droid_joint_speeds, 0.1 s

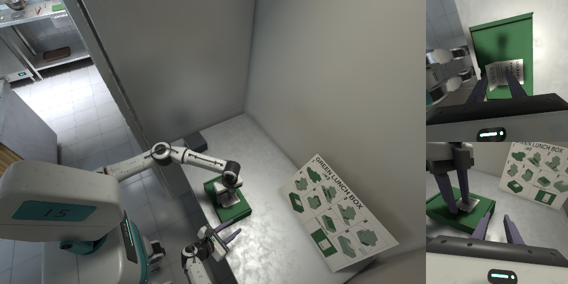R joints 118 31 -139 133 17 -63 122, 517 -111 129, 82 19 -53, 23 -97 1, 40. L joints 94 3 -97 49 103 -93 -46, 547 34 95, -14 1 -99, 99 -4 -14, 50. Torso joints 401. Base. Camera 350 -320 1066, 25 57 -78, 89 -46 -4

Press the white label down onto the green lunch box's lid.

[0.00, 0.00, 0.00, -0.01, 0.00, 0.01, 0.00, 0.69, 0.04, 0.03, 0.03, 0.07, 0.01, -0.04, 0.04, 0.56, 0.000, 0.000, 0.000, 0.00]
